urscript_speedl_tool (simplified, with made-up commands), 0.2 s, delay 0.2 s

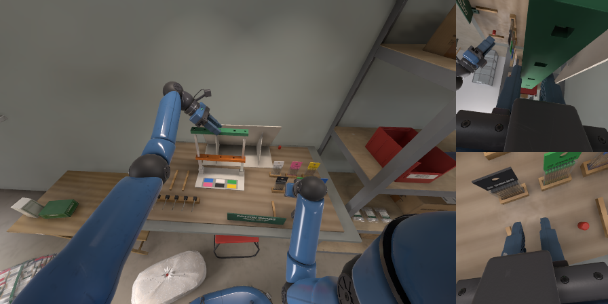R 276 613 381, 10 88 47, 98 0 -20, 24. L -45 411 574, 71 71 -6, 9 -1 100, 29. Base. Head -12 44. Camera 1513, 0 69 72, 100 0 0

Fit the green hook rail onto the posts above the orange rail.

right: speedl(in_tool([0.000, 0.000, 0.000, 0.00, 0.00, 0.00]), a=5)
right: rq_move(189)
left: speedl(in_tool([0.016, 0.002, 0.015, 0.00, 0.00, 0.00]), a=5)
left: rq_move(255)
set_base([0.000, 0.000, 0.00])
set_head([0.00, 0.00])
